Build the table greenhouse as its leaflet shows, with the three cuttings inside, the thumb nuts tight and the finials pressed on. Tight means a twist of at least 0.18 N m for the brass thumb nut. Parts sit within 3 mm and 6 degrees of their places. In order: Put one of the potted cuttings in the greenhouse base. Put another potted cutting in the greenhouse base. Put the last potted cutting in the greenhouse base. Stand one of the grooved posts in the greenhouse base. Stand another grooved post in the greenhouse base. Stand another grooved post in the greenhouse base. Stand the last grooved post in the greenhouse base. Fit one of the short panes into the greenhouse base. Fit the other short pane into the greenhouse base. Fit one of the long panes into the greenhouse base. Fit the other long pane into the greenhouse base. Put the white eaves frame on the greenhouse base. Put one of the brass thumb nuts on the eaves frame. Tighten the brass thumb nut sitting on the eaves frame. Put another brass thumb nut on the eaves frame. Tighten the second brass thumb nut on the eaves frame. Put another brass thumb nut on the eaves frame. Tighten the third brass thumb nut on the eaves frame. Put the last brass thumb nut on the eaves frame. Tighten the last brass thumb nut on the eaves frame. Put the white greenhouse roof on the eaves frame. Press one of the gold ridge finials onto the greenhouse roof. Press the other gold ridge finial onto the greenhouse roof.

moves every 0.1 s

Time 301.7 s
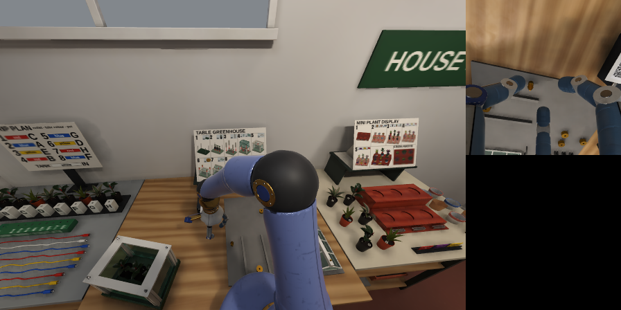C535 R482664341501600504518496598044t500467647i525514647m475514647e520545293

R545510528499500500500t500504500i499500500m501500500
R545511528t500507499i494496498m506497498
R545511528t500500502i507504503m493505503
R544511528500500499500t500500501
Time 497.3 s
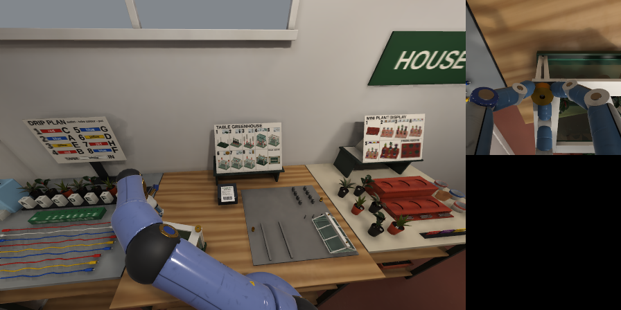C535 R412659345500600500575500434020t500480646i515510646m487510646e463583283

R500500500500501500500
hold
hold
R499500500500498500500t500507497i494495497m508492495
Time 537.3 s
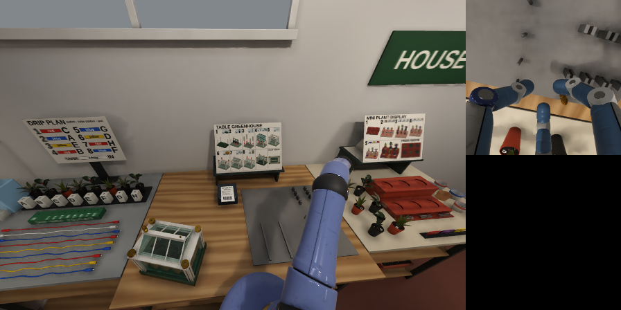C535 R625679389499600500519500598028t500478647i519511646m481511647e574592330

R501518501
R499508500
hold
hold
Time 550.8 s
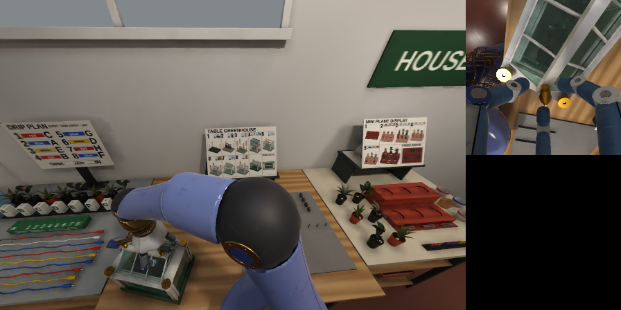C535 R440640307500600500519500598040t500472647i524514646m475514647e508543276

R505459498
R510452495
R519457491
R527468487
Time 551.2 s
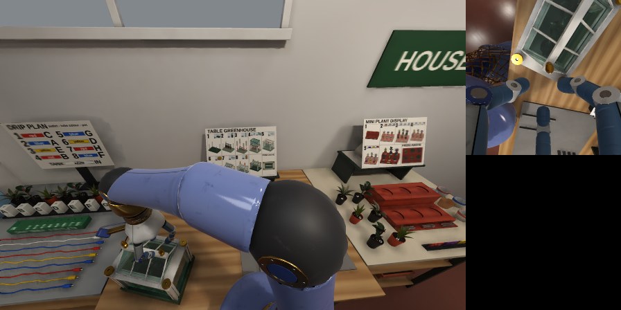C535 R445622305499600500519500598040t500472647i524514646m476514647e517540271

R527483487
R522494490
R512499495
hold
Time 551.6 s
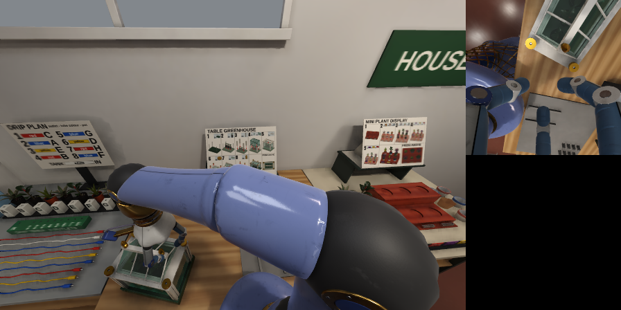C535 R454617300499600500519500598040t500472647i524514646m476514647e526538266

hold
hold
R501500500
hold
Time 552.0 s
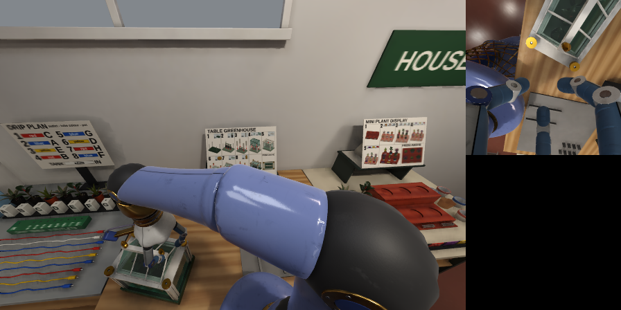C535 R454618300500600500519500598040t500472647i524514646m476514647e526538266

hold
hold
hold
hold
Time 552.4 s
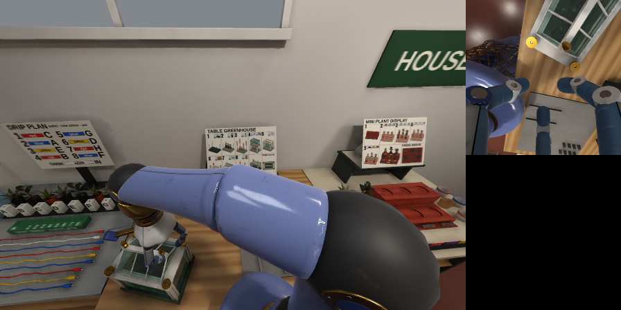C535 R454618300500600500519500598040t500472647i524514646m476514647e526538266

hold
hold
hold
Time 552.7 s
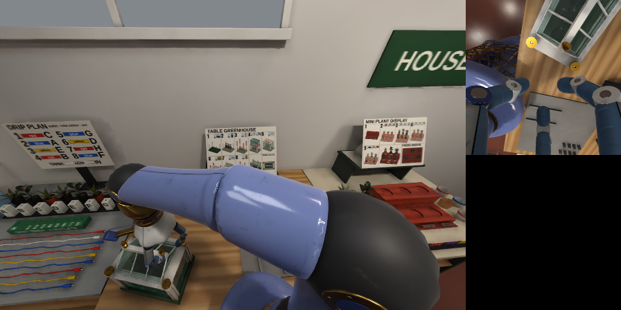C535 R454618300500600500519500598040t500472647i524514646m476514647e526538266

hold
hold
hold
hold
hold
hold
R500500500
done
